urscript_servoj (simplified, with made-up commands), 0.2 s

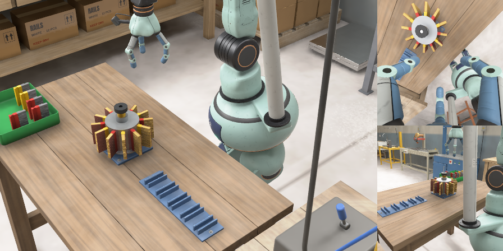R joints -19 -15 111 -3 75 167, 294 95 319, -1 1 -100, -84 -54 0, 91, tips 0 -54 146, 46 27 146, -46 26 146. Torso joints 203. Base. Camera 528 1509 1120, -20 -78 -60, -97 25 0
servoj([-0.3343, -0.2690, 1.9312, -0.0531, 1.3117, 2.9181])
rq_move(92)
set_thumb([0.000, -0.054, 0.146])
set_index([0.046, 0.027, 0.146])
set_middle([-0.046, 0.026, 0.146])
set_torso([0.203])
set_base([0.000, 0.000, 0.0000])

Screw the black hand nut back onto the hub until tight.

halt
